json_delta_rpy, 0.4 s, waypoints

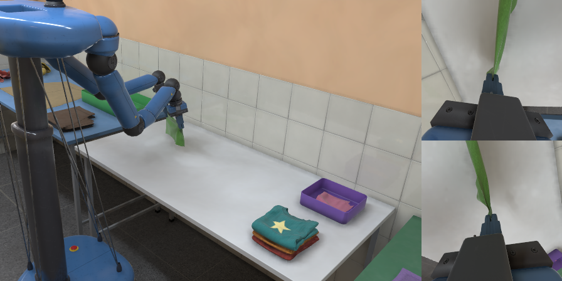R 587 -144 159, 21 -10 -97, 88 -42 23, 2. L 687 67 138, 20 -11 -97, -87 43 -23, 2. Base. Camera -817 -1533 953, 70 59 -40, 66 -75 5

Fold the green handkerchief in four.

{"right": {"position": {"x": -34.5, "y": -41.3, "z": -2.2}, "rotation": {"roll": -1.5, "pitch": -1.7, "yaw": -7.4}, "grip": 0.01}, "left": {"position": {"x": -8.0, "y": -52.2, "z": 0.2}, "rotation": {"roll": -1.0, "pitch": -2.3, "yaw": -7.2}}}
